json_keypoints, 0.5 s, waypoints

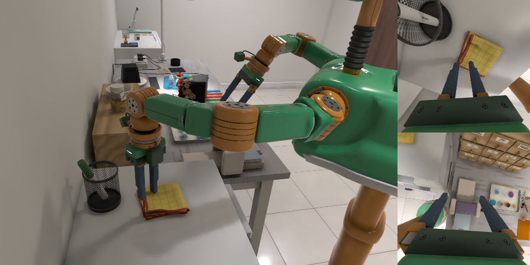R 379 -37 138, 40 30 -86, 75 -65 12, 80. L 369 372 62, 0 0 -100, -18 -98 0, 24. Camera -5 765 523, 46 -74 -49, -84 -55 5
{"right": {"points": [330.9, -73.2, 241.6, 342.0, -3.9, 132.1, 416.7, -69.3, 144.1]}, "left": {"points": [369.1, 371.3, 181.7, 365.5, 349.9, 61.7, 373.4, 393.1, 61.7]}}

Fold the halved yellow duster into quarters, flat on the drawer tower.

{"right": {"points": [330.9, -73.4, 241.7, 342.1, -4.0, 132.3, 416.8, -69.4, 144.2]}, "left": {"points": [370.5, 377.2, 181.0, 374.6, 353.9, 61.1, 366.2, 400.0, 61.0]}}
